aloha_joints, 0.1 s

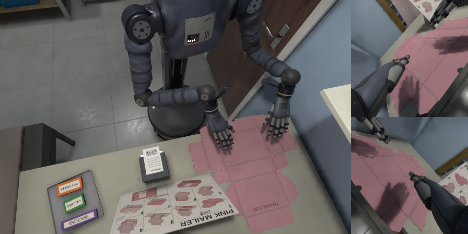R joints 18 12 -50 119 -5 -89 41, 448 -3 905, 9 2 -100, 98 20 9, 28, tips 56 104 75, 27 140 101, 5 153 102, -18 145 97, -40 123 85. L joints 3 26 4 116 42 -78 -18, 486 265 905, 8 -4 -100, -88 47 -8, 28, tips 56 -103 75, 27 -140 101, 4 -153 102, -18 -145 97, -40 -123 85. Torso joints 758. Base. Camera 634 -320 1739, -35 17 -92, 36 93 4
[0.053, 0.446, 0.065, 2.017, 0.732, -1.355, -0.311, 0.29, 0.056, -0.103, 0.075, 0.027, -0.140, 0.101, 0.004, -0.153, 0.102, -0.018, -0.145, 0.097, -0.040, -0.123, 0.085, 0.323, 0.211, -0.870, 2.069, -0.090, -1.547, 0.711, 0.29, 0.056, 0.104, 0.075, 0.027, 0.140, 0.101, 0.005, 0.153, 0.102, -0.018, 0.145, 0.097, -0.040, 0.123, 0.085, 0.758, 0.000, 0.000, 0.000]

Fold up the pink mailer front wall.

[0.022, 0.416, 0.038, 1.915, 0.707, -1.237, -0.382, 0.29, 0.056, -0.104, 0.075, 0.026, -0.142, 0.098, 0.004, -0.153, 0.102, -0.018, -0.145, 0.097, -0.040, -0.124, 0.085, 0.283, 0.237, -0.887, 1.968, -0.115, -1.403, 0.746, 0.30, 0.056, 0.104, 0.075, 0.026, 0.143, 0.098, 0.005, 0.153, 0.102, -0.018, 0.145, 0.097, -0.040, 0.124, 0.085, 0.759, 0.000, 0.000, 0.000]
